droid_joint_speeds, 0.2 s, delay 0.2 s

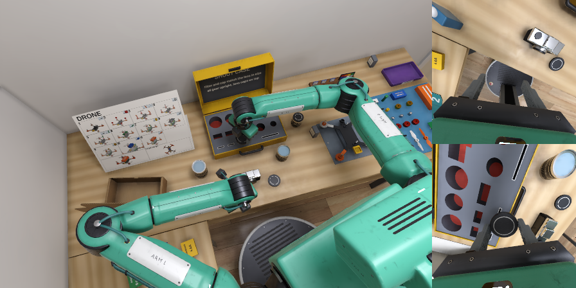R joints 74 21 -81 95 -104 95 -32, 570 -28 132, 0 0 -100, -97 -26 0, 58. L joints 100 37 -111 141 -98 75 -77, 342 127 152, 1 0 -100, 0 -100 0, 77. Torso joints 655. Base. Camera 189 226 1097, 39 -14 -91, -49 -87 -8

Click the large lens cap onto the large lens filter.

[0.08, -0.66, -0.04, -0.57, -0.01, 0.00, 0.11, 0.57, 0.00, 0.00, 0.00, 0.00, 0.00, 0.00, 0.00, 0.30, 0.000, 0.000, 0.000, 0.00]
